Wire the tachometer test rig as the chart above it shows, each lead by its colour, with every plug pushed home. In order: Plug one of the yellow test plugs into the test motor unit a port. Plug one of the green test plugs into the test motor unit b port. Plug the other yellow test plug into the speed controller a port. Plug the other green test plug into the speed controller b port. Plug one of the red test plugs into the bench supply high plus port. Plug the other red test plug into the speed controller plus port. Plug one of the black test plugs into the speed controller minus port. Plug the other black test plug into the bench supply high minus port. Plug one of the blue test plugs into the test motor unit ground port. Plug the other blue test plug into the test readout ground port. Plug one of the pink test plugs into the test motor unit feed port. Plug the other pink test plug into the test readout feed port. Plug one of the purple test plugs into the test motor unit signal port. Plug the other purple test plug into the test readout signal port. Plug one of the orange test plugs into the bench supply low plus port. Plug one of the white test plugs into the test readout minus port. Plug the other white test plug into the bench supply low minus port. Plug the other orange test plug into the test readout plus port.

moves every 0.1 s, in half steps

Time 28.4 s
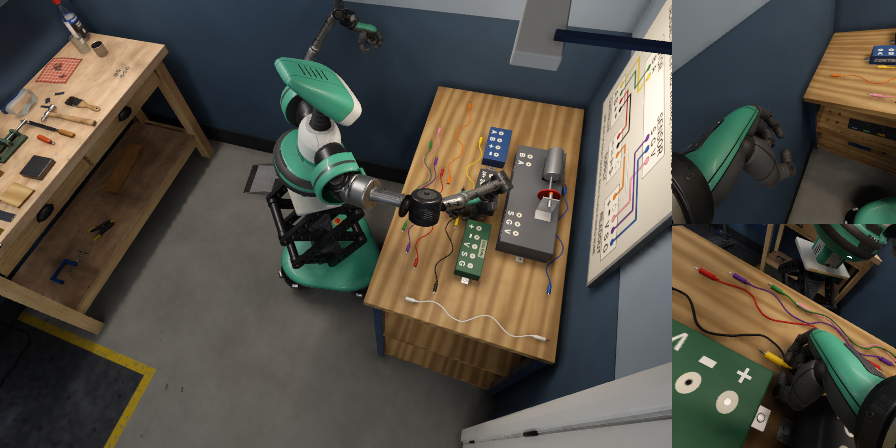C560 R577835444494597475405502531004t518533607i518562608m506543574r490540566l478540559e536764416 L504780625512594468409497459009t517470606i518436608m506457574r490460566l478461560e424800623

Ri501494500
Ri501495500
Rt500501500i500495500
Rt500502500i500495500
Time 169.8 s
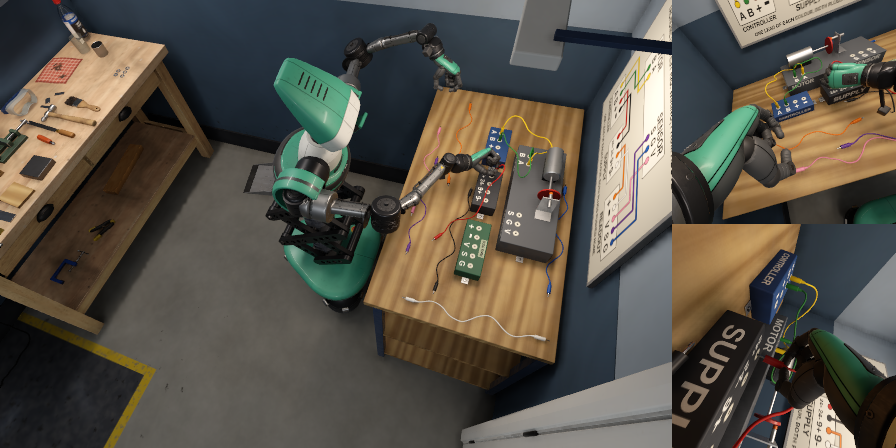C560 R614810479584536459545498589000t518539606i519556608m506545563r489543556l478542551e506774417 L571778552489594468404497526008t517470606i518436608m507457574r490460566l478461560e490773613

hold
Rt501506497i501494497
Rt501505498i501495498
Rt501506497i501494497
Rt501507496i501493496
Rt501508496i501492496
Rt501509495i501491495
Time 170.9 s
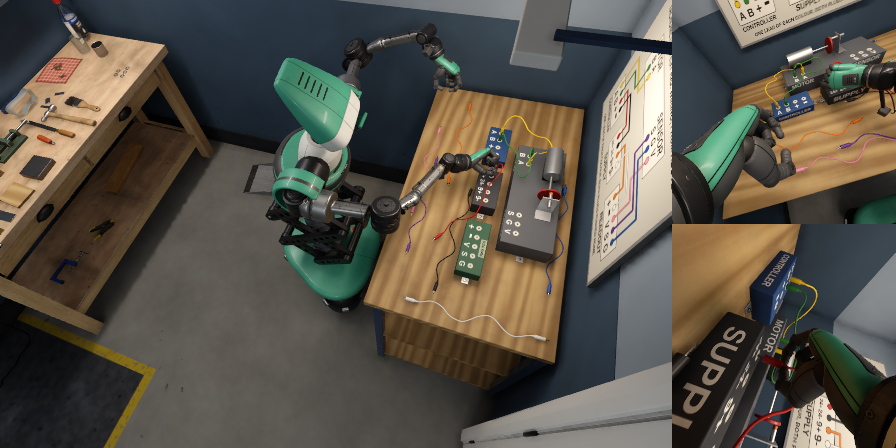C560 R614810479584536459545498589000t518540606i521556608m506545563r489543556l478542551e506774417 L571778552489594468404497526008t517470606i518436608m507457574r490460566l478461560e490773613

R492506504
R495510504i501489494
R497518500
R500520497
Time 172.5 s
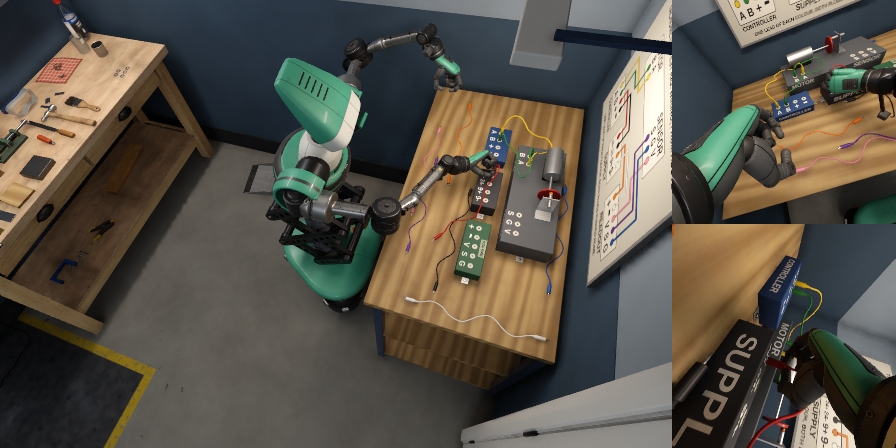C560 R613814480583538459545498589000t515539605i518557609m506545563r489543556l478542551e506775417 L571778552489594468404497526008t517470606i518436608m507457574r490460566l478461560e490773613

Rt504506498i502492495
Rt503507497i501491495
Rt503509496i501490494
Rt503510495i501489493
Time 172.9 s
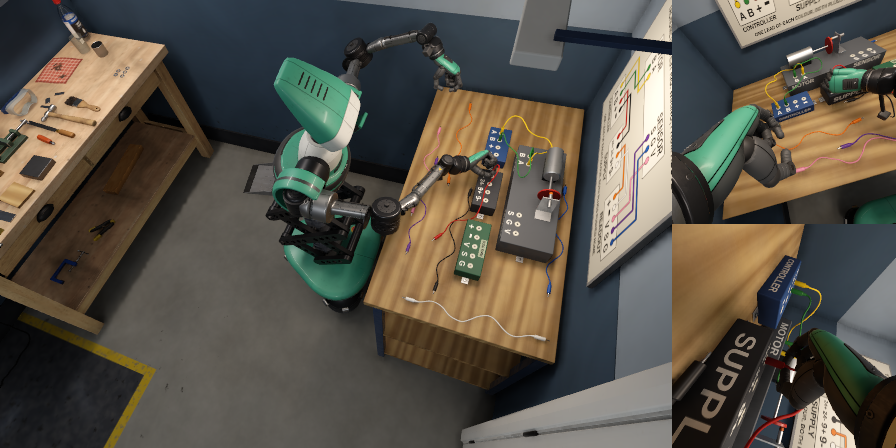C560 R613813480583538459545499589000t516539606i518557609m506545563r490543556l478542551e506775417 L571777552489594468404497526008t517470606i518436608m507457574r490460566l478461560e490773613

Rt503511494i502488492
hold
Rt502506496i502493495m500499503r500499502l501500501
Rt501498499i500500498m500498507r500498506l501498505
Rt500492501i499505500m500500508r500499506l500499506
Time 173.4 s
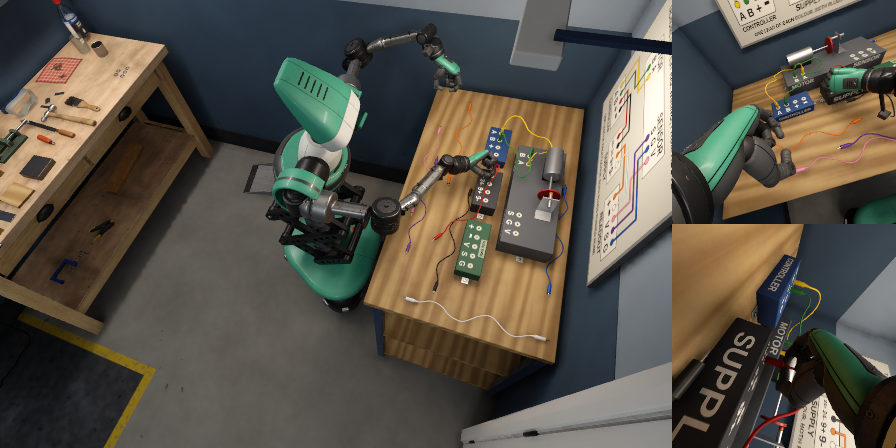C560 R613813480583538459545498589000t517540605i519557608m506544566r490542558l478541552e506775417 L571777552489594468404497526008t517470606i518436608m507457574r490460566l478461560e490773613

Rt500492501i499505500m500499508r500498508l501498507
Rt500492502i499505500m500500505
Rt500497501i500502500m500499503
R499496502l500500501
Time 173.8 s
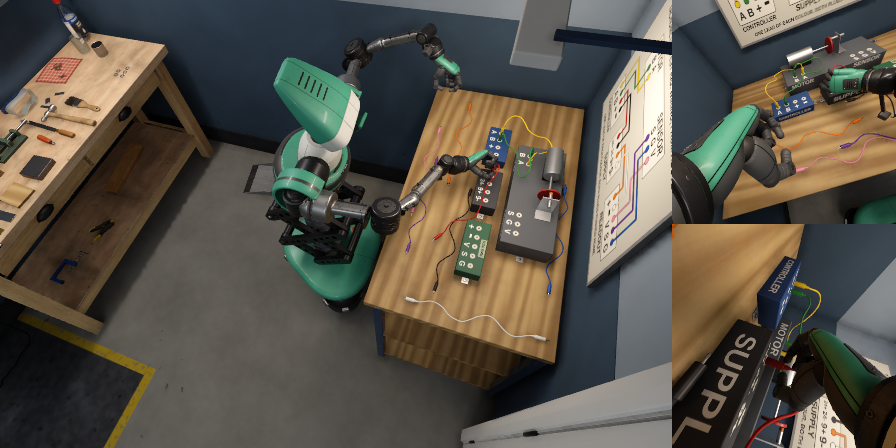C560 R612813480583538459545498589007t517531607i518563608m506543573r490540565l479539559e506775417 L571777552489594468404497526008t517470606i518436608m507457574r490460566l478461560e490773613

R498492503500498500500i500499500m500500501
R496494505
R496498502
R496502502
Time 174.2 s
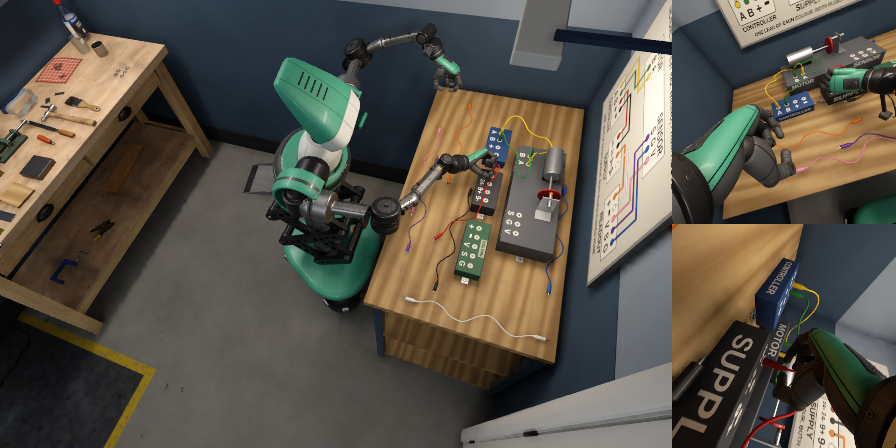C560 R612812481583538460544499590007t517531607i518563608m506543574r490540566l478539559e506775417 L571777552489594468404497526008t517470606i518436608m507457574r490460566l478461560e490773613

R499500502501500498500
hold
hold
hold
Rt500505499i500495500
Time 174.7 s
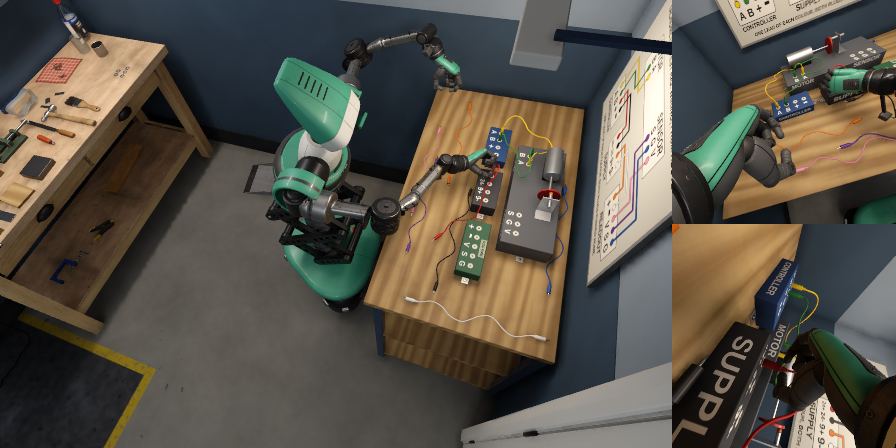C560 R612812481584537460544498590007t517531607i518562608m506543574r490540566l478539559e506775417 L571777552489594468404497526008t517470606i518436608m507457574r490460566l478461560e490773613

hold
Rt500504500i500495500
Rt500502500i500495500
Rt500497500i500495500
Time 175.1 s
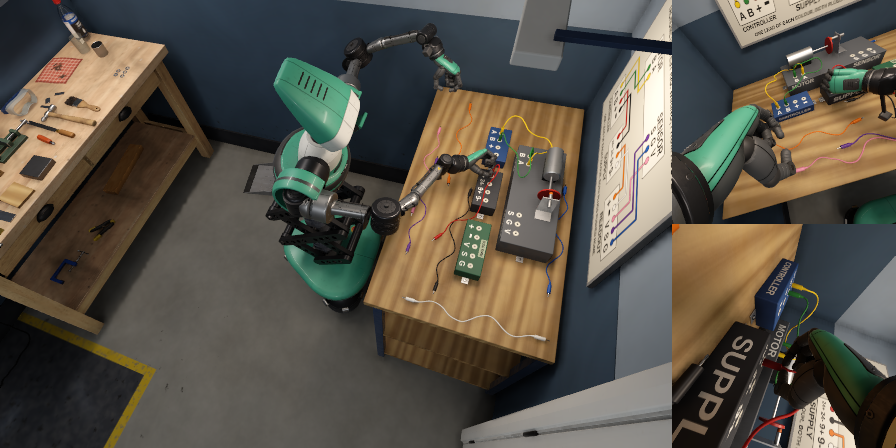C560 R612812481584537460544498590000t517536607i518557608m506543574r490540566l478539559e506775417 L571777552489594468404497526008t517470606i518436608m507457574r490460566l478461560e490773613

Ri501495500
Rt501500499i501498498
Rt501506497i501495495m500500497r500501498l501500498
Rt501511495i502491493r500500497l501500497
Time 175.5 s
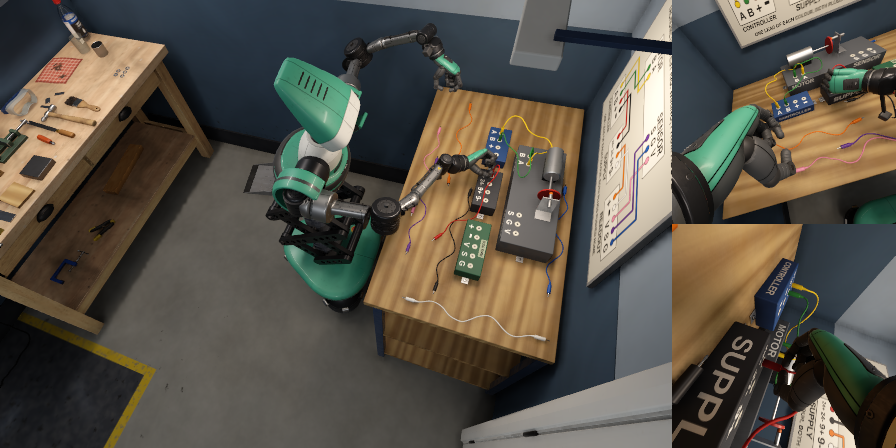C560 R612813481584537460544498590000t518534606i519555608m506543573r490540565l479539559e506775417 L571778552489594468404497526008t517470606i518436608m507457574r490460566l478461560e490773613

R498500499m500500497
Rt501511495i502489493m500500497r500500497l501500497
Ri501488493m500500497r500500497
Rm500500497l501500498
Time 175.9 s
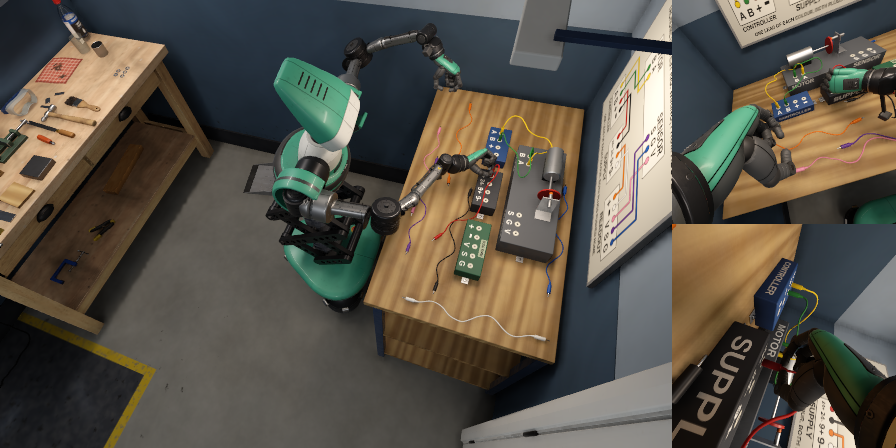C560 R612812481584537460544498590000t517535606i520556609m506543569r490540561l479539555e506775417 L571778552489594468404497526008t517470606i518436608m507457574r490460566l478461560e490773613

Rm500500497r500501497l500500498
hold
Rm500500497r500501497l500501498
hold
Rm500500497r500501498l500501498
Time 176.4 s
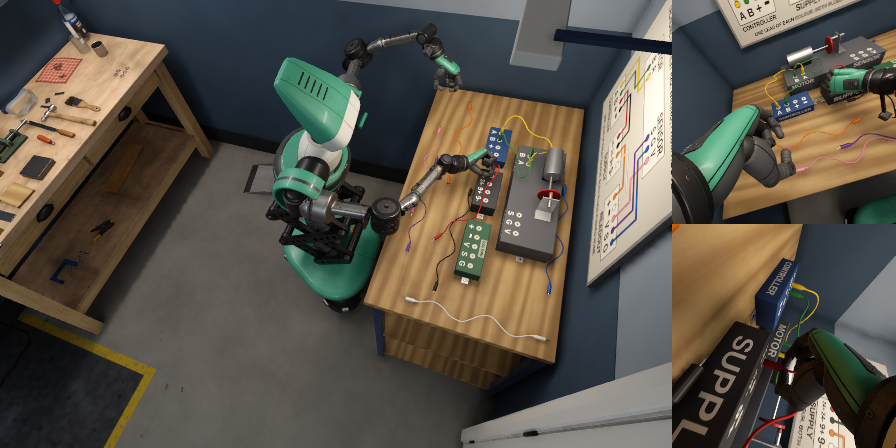C560 R612813481584537460544498590000t517535606i519555609m507543565r490541558l479540552e506775417 L571778552489594468404497526008t517470606i518436608m507457574r490460566l478461560e490773613

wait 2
R498502499m500501499r500501499l500501499
R498506499
R498510499
R498514499
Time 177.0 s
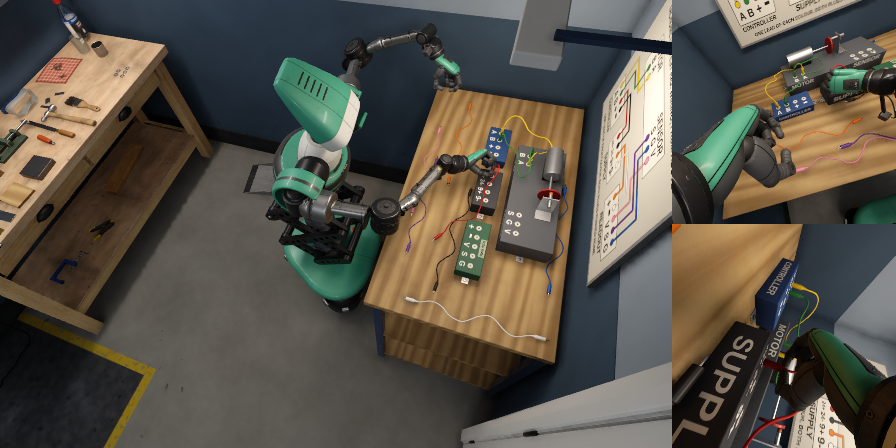C560 R612813481584537460544498590000t516535606i518555609m507544563r490542556l478541551e506776417 L571777552489594468404497526008t517470606i518436608m507457574r490460566l478461560e490773613

R500520500
R500524500
R498528499
R498532499
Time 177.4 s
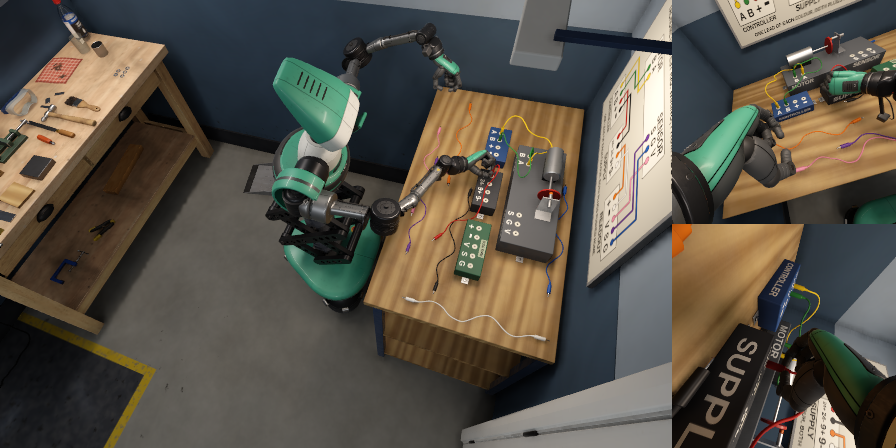C560 R611814481584537460544497590000t514535606i518556609m507544563r490542556l478541551e506777417 L571777552489594468404497526008t517470606i518436608m507457574r490460566l478461560e490773613

R500530497t506511495m500501500r499501500
R502522497
R505514496
hold
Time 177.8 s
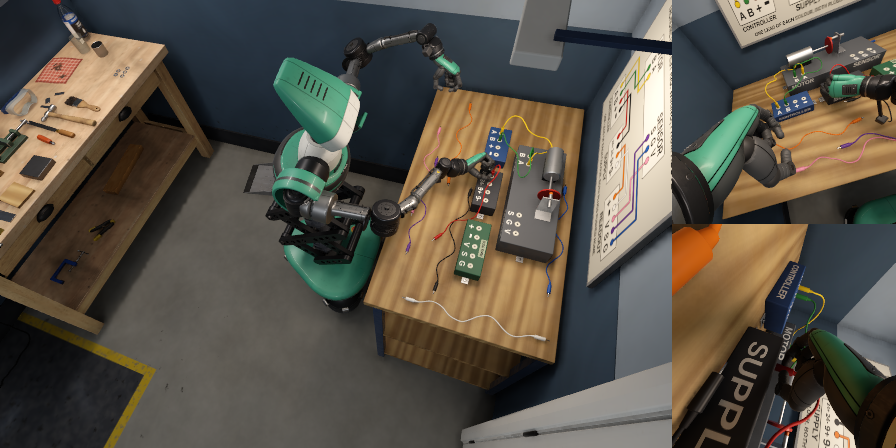C560 R612818481584537460544497590001t516535606i518556609m507545563r490543556l478541551e506779417 L571777552489594468404497526008t517470606i518436608m507457574r490460566l478461560e490773613

R503508502
R500508503
R494508501
R494508498
